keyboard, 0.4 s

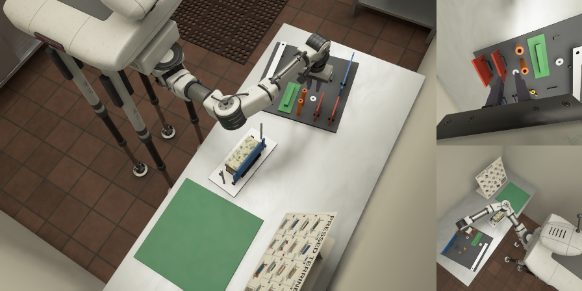R 244 1255 851, 6 100 -5, -88 8 46, 24. Base. Camera 1416, -8 89 44, 100 9 0

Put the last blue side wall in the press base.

> d76 f13 w55 i2 q2 j2
